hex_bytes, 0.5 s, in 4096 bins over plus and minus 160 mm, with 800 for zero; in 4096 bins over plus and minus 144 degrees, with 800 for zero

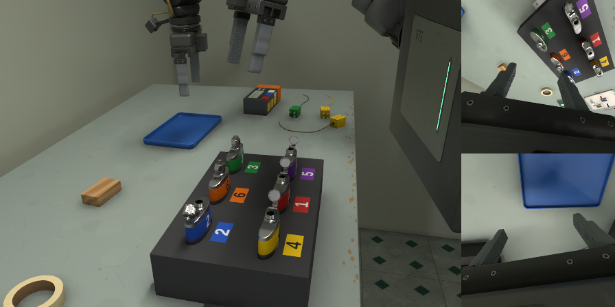R -104 242 926, 0 100 0, 13 0 99, 110. L 17 137 660, -24 97 -10, 40 0 -92, 70. Camera 396, -2 42 91, 100 4 0

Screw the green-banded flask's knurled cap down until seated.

done
